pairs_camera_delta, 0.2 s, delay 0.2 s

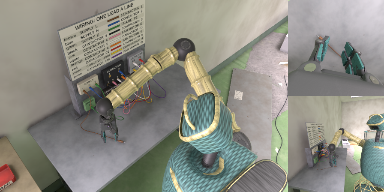R -180 215 1346, 0 71 70, -99 11 -11, 48. Base. Camera 1193, 0 -70 -72

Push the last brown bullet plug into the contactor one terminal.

position x=+15 y=-8 z=+11 rotation rx=-0.3 ry=-26.8 rz=-28.0 | base forward=+0 left=+0 turn_left=+0.0
